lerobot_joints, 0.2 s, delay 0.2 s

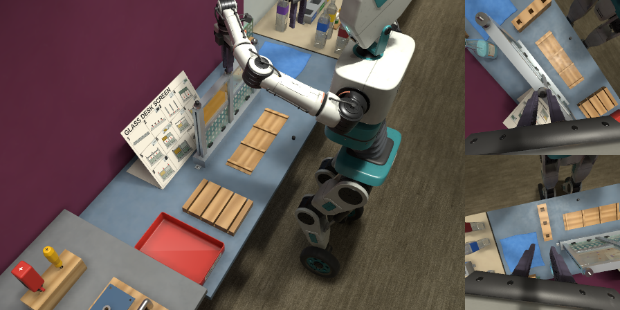R joints 125 53 -101 99 -67 103 67, 433 -277 1107, 0 0 -100, 35 94 0, 39. L joints 107 11 -91 54 102 -102 -75, 567 87 1072, 0 0 -100, -87 50 0, 22. Torso joints 353. Base. Camera -98 1227 2108, 32 -56 -77, -87 -49 -1
{"right_j1.pos": 124.8, "right_j2.pos": 52.6, "right_j3.pos": -101.5, "right_j4.pos": 98.6, "right_j5.pos": -66.7, "right_j6.pos": 102.9, "right_j7.pos": 66.8, "right_grip.pos": 31, "left_j1.pos": 106.9, "left_j2.pos": 10.7, "left_j3.pos": -90.7, "left_j4.pos": 54.4, "left_j5.pos": 102.2, "left_j6.pos": -101.6, "left_j7.pos": -75.2, "left_grip.pos": 17, "t1.pos": 352.9, "forward.pos": 0.0, "left.pos": 0.0, "turn_left.pos": 0.0}

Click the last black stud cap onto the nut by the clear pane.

{"right_j1.pos": 120.2, "right_j2.pos": 50.0, "right_j3.pos": -102.2, "right_j4.pos": 112.5, "right_j5.pos": -68.1, "right_j6.pos": 93.0, "right_j7.pos": 83.5, "right_grip.pos": 31, "left_j1.pos": 111.1, "left_j2.pos": 11.4, "left_j3.pos": -88.0, "left_j4.pos": 52.4, "left_j5.pos": 103.0, "left_j6.pos": -107.2, "left_j7.pos": -76.7, "left_grip.pos": 20, "t1.pos": 352.9, "forward.pos": 0.1, "left.pos": 0.0, "turn_left.pos": 0.0}
